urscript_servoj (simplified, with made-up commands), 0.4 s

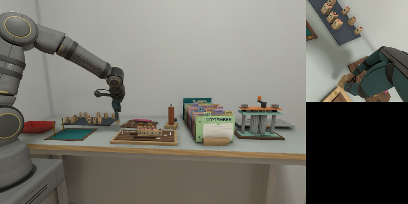R joints 11 14 -35 111 55 50 -93, 428 -210 83, 0 0 -100, 97 24 0, 6, tips 13 25 105, 13 51 106, 5 37 54. Torso joints 442. Base. Camera -308 -474 292, 98 12 -18, 12 -99 -2
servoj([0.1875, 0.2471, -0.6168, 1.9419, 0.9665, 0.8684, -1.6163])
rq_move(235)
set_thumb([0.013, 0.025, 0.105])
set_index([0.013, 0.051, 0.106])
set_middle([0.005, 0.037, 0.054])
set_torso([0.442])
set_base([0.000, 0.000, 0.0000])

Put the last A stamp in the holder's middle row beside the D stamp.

servoj([0.4179, 0.3113, -0.6640, 1.9613, 1.1818, 0.9039, -1.8244])
rq_move(255)
set_thumb([0.014, 0.034, 0.103])
set_index([0.015, 0.043, 0.104])
set_base([0.000, 0.000, -0.0001])
